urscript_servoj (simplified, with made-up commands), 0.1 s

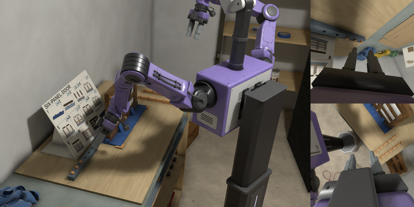R joints 156 43 61 100 3 -105 -6, 401 -122 1345, 0 34 -94, 100 0 1, 40. L joints 159 47 -14 127 -90 -78 133, 367 519 996, 3 66 -75, -82 45 36, 30. Torso joints 830. Base. Camera -711 1219 1924, 62 -61 -49, -69 -72 3
right: servoj([2.7152, 0.7578, 1.0597, 1.7530, 0.0456, -1.8364, -0.1018])
right: rq_move(147)
left: servoj([2.7711, 0.8267, -0.2504, 2.2176, -1.5656, -1.3568, 2.3276])
left: rq_move(174)
set_torso([0.830])
set_base([0.000, 0.000, 0.0000])

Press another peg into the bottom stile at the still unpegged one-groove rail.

right: servoj([2.7136, 0.7557, 1.0594, 1.7506, 0.0456, -1.8369, -0.1025])
left: servoj([2.7034, 0.9322, -0.2066, 2.0474, -1.5225, -1.2769, 2.5352])
set_base([0.000, 0.000, 0.0005])
